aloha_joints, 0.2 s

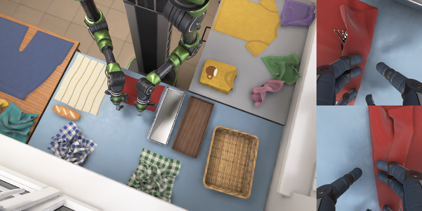R joints -42 -14 111 -23 -63 -131, 369 2 36, 0 14 -99, -100 0 0, 24, tips 0 -21 145, 12 20 147, -12 20 147. L joints -24 -24 120 -18 -62 -138, 358 114 48, 0 -14 -99, 98 20 -3, 24, tips 0 21 146, 12 -20 147, -12 -20 146. Torso joints 655. Base. Camera 583 305 1268, -22 -8 -97, -36 93 1
[-0.412, -0.415, 2.103, -0.316, -1.082, -2.413, 0.19, 0.000, 0.021, 0.146, 0.012, -0.020, 0.147, -0.012, -0.020, 0.146, -0.725, -0.245, 1.933, -0.402, -1.092, -2.295, 0.19, 0.000, -0.021, 0.145, 0.012, 0.020, 0.147, -0.012, 0.020, 0.147, 0.655, 0.000, 0.000, 0.000]

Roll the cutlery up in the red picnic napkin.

[-0.413, -0.416, 2.096, -0.318, -1.075, -2.410, 0.18, 0.000, 0.021, 0.145, 0.012, -0.020, 0.147, -0.012, -0.019, 0.146, -0.725, -0.245, 1.929, -0.402, -1.088, -2.293, 0.19, 0.000, -0.021, 0.146, 0.012, 0.020, 0.147, -0.012, 0.019, 0.146, 0.655, 0.000, 0.000, 0.000]
